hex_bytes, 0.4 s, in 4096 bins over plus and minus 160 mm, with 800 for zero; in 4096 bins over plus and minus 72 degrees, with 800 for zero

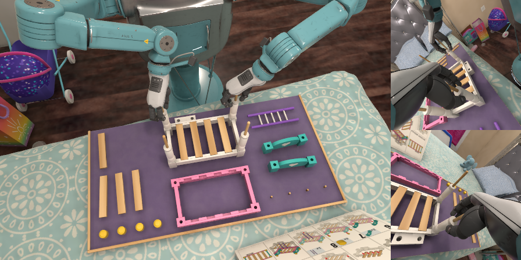R -126 710 423, 0 100 0, -33 0 -94, 25, tips 16 27 124, 24 67 126, 6 67 125. L 105 711 461, 1 100 0, 94 -1 33, 25, tips 15 -26 124, 24 -65 125, 7 -68 125. Base. Camera 876, -3 89 45, 100 3 0

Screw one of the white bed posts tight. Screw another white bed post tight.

7FF7FD8047FF7F944BADB7F28048008008008008008008008148017FD7F7800451AF18008008008007F97FF800800800800800800
